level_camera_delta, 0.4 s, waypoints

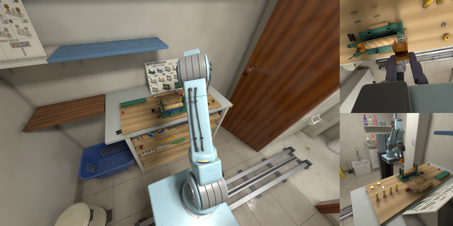R 112 458 714, -9 97 24, 93 0 36, 24. Base. Camera 1543, 0 72 70, 100 0 0

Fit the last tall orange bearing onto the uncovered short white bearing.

R499556499500500500476 B500500500
